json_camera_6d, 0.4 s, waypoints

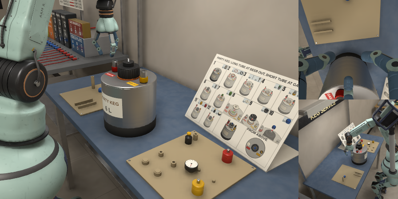R -179 -210 1141, 0 90 43, 100 1 -2, 52, tips 0 -34 147, 30 17 147, -29 17 146. Base. Camera 556, 1 -90 -43
{"arm": {"position": [-0.179, -0.210, 1.141], "rotation": [0.019, -0.430, 0.903, 1.000, 0.012, -0.015], "gripper": 0.052, "thumb": [0.000, -0.034, 0.147], "index": [0.030, 0.017, 0.147], "middle": [-0.029, 0.017, 0.146]}, "base": [0.000, 0.000, 0.000]}

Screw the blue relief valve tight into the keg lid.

{"arm": {"position": [-0.207, -0.196, 1.203], "rotation": [-0.724, -0.305, 0.619, 0.690, -0.308, 0.655], "gripper": 0.052, "thumb": [0.000, -0.034, 0.147], "index": [0.029, 0.017, 0.147], "middle": [-0.030, 0.018, 0.146]}, "base": [0.000, 0.000, 0.000]}
